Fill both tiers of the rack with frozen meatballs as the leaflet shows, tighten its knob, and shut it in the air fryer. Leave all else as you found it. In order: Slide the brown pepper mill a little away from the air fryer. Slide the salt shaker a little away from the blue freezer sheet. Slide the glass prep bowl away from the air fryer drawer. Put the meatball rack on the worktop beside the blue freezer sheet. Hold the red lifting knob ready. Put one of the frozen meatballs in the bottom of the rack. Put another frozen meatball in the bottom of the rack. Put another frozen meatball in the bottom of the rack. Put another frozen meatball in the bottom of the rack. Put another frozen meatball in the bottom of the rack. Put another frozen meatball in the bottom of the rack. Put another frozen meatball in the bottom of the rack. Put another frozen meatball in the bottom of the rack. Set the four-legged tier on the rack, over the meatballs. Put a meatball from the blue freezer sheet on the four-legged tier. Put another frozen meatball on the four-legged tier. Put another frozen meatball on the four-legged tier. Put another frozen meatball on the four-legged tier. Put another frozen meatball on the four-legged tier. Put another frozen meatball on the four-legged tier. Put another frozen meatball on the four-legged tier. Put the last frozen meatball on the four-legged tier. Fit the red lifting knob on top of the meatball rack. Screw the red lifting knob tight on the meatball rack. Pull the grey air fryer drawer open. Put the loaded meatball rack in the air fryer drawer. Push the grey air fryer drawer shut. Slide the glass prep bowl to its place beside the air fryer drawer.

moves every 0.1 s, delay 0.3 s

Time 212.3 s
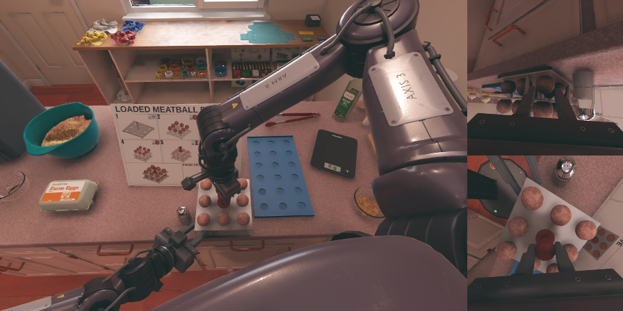C553 R494648319500600500450500587032e555536328 L476663299546558567418500557034e383584227 E477553

R500499499501551500500e503509501
R500499499501552500500 Le500499504
R500499499501552500500
R500499499501551500500
R500499499501551500500
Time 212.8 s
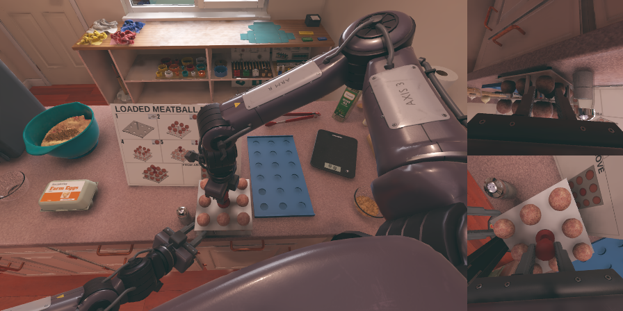C553 R494647319500600500545500589032e558542329 L476663299546558567418500557034e383583227 E477553

R500499499500552500500e501509500
R500499499500552500500
R500499499501552500500
R500499499500552500500
R500499499500551500500e500503500
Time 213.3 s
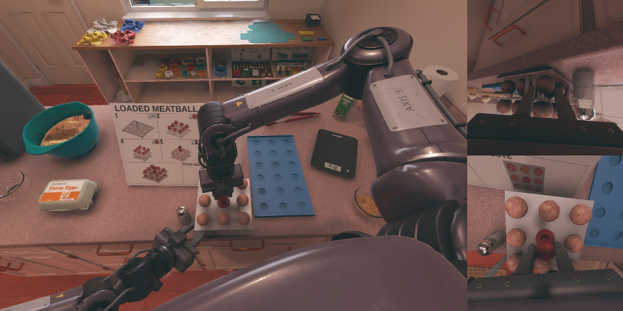C553 R494647319500600500599500512032e560547329 L476662299546558567418500557034e383583228 E477553

R500499499500551500500e496495500 Le501497502
R500499499500552500500
R500499499500552500500e500503501
R500499499500552500500e497496500 Le500499501
R500499499500552500500
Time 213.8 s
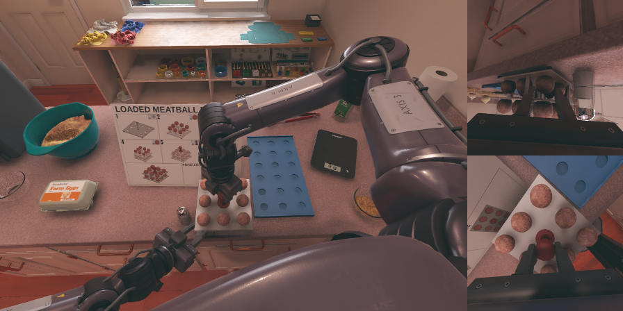C553 R494648319500600500565500424032e561551330 L476663299546558567418500557034e383583228 E477553

R500499499500552500500e500505500 Le500501501
R500499499500551500500e498497500 Le500500501
R500499499500551500500e498496500
R500499499500548500514
R500499499500530500500
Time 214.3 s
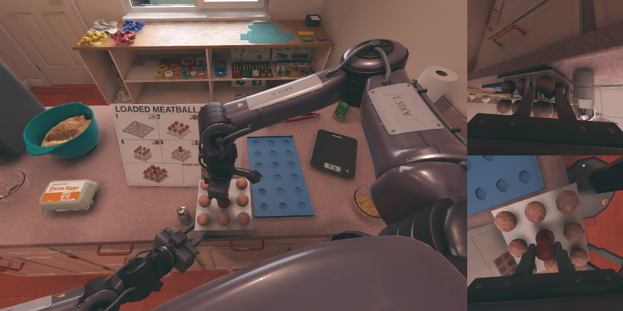C553 R494648319500600500471500404032e562552329 L476663299546558567418500557034e383583228 E477553

R500499499500510500500
hold
R501499499
hold
R502499499500496500500
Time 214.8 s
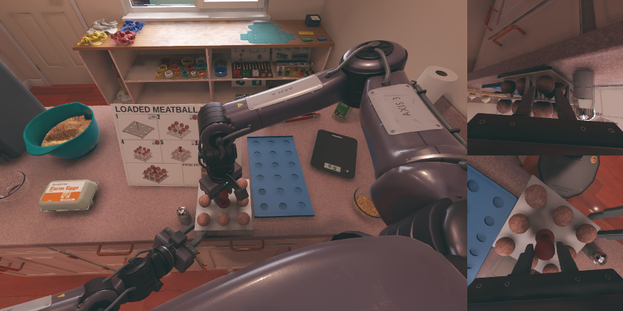C553 R494648319500600500425500434046e562553329 L476663299546558567418500557034e383583228 E477553

R501499499500478500500
R501500499500459500500e495492500
R501500499500450500500
R500499499500448500500
R501499499500448500500e494489500
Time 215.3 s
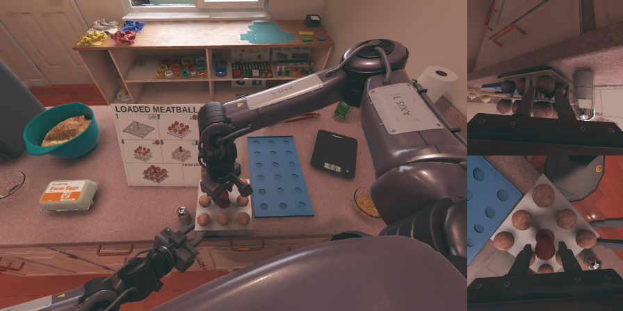C553 R494648319500600500442500418046e562552329 L476663299546558567418500557034e383583228 E477553

R501499499500449500500
R501499499500449500500
R501500499500448500500e493490499
R501499499500448500500
R501499499500449500500
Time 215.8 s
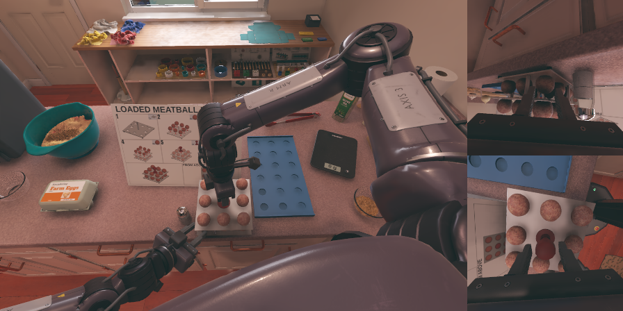C553 R494648319500600500536500407046e560546330 L477663299547558567418500557034e384583228 E477553

R500499499500448500500e493488499
R501499499500448500500
R501500499500449500500
R501500499500448501500
R500499499500448501500e494489498
